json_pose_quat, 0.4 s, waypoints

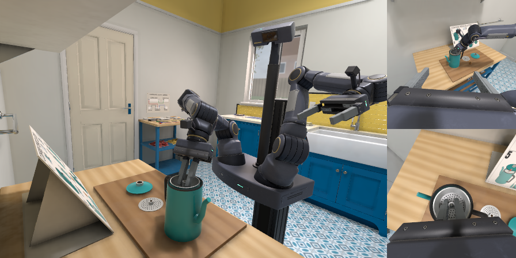R 557 205 160, 45 31 -84, 56 -83 0, 14. L 207 355 359, 86 -29 -43, -34 -94 -5, 110. Base. Camera 803 647 409, -51 -84 -18, -86 51 5
{"right": {"position": [0.557, 0.205, 0.160], "rotation": [0.084, -0.916, -0.282, -0.271], "gripper": 0.014}, "left": {"position": [0.207, 0.355, 0.359], "rotation": [0.072, 0.829, -0.158, 0.531], "gripper": 0.110}, "base": [0.000, 0.000, 0.000]}

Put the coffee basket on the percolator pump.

{"right": {"position": [0.557, 0.206, 0.139], "gripper": 0.000}, "left": {"position": [0.206, 0.355, 0.359]}}
